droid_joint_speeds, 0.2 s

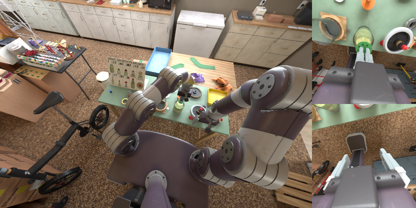R joints 4 5 29 130 1 15 -5, 301 -205 296, 1 0 -100, 0 -100 0, 94. L joints -29 57 14 64 0 45 29, 509 -61 217, 1 -1 -100, 0 -100 1, 7. Torso joints 938. Base. Camera 7 17 937, 48 14 -87, 27 -96 0

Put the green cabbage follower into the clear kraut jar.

[0.00, 0.00, 0.00, 0.00, 0.00, 0.00, 0.00, 0.00, 0.03, -0.01, 0.01, 0.02, 0.00, -0.01, -0.03, 1.00, 0.000, 0.000, 0.000, 0.00]
